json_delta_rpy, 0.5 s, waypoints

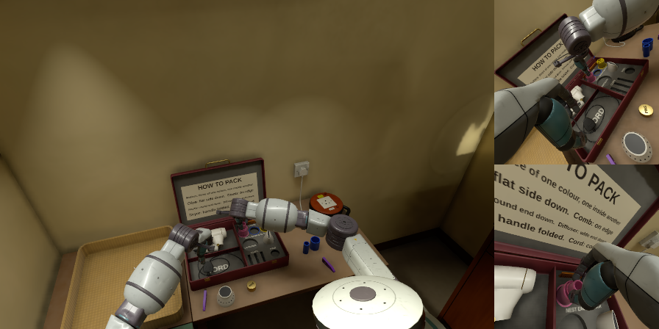R 934 114 110, 2 -1 -100, 89 -45 2, 20, tips 22 38 153, 29 79 154, 5 79 155. L 701 332 227, 0 1 -100, -91 42 0, 47, tips 21 -24 154, 30 -91 155, 6 -92 154. Base. Camera -149 355 1249, 80 -21 -57, -27 -96 -3

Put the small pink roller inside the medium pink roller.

{"right": {"position": {"x": 0.0, "y": 0.0, "z": -6.2}, "grip": 0.05, "thumb": {"thumb_x": 0.2, "thumb_y": 7.5, "thumb_z": -2.0}, "index": {"index_x": -0.2, "index_y": -3.5, "index_z": -0.9}, "middle": {"middle_x": 1.0, "middle_y": -4.6, "middle_z": -1.9}}, "left": {"thumb": {"thumb_x": 0.1, "thumb_y": -0.1, "thumb_z": 0.0}, "middle": {"middle_x": 0.0, "middle_y": -0.4, "middle_z": 0.0}}, "base": {"forward": -0.1, "left": 0.2, "turn_left": 0.0}}
